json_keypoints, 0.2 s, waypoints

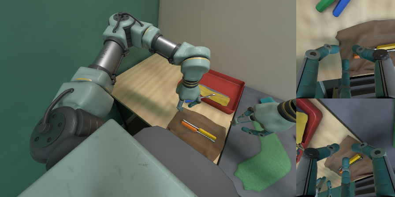R 466 -130 99, 16 19 -97, -97 -15 -19, 31, tips 0 -24 147, 20 11 147, -20 12 147. L 422 94 82, 12 -10 -99, 41 -90 14, 32, tips 0 24 146, 20 -12 147, -21 -12 146. Base. Camera 85 49 481, 49 41 -77, 64 -77 0
{"right": {"points": [447.7, -152.6, 215.5, 491.0, -126.3, 103.8, 441.8, -134.0, 94.5], "thumb": [0.0, -23.5, 146.8], "index": [20.1, 11.5, 146.6], "middle": [-20.1, 11.9, 146.8]}, "left": {"points": [407.4, 106.1, 200.5, 432.8, 71.1, 85.6, 411.6, 117.8, 78.4], "thumb": [0.0, 24.1, 146.5], "index": [20.5, -12.1, 146.6], "middle": [-20.7, -12.1, 146.2]}, "base": [0.0, 0.0, 0.000]}

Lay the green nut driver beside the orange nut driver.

{"right": {"points": [447.7, -152.5, 215.6, 491.1, -126.2, 103.9, 441.6, -134.1, 94.4], "thumb": [0.0, -23.6, 146.8], "index": [20.7, 11.4, 146.3], "middle": [-20.6, 11.4, 147.0]}, "left": {"points": [423.3, 117.1, 202.9, 441.7, 78.0, 88.0, 430.1, 127.9, 80.8], "thumb": [0.0, 24.5, 146.5], "index": [20.6, -12.1, 146.5], "middle": [-20.9, -12.0, 146.2]}}
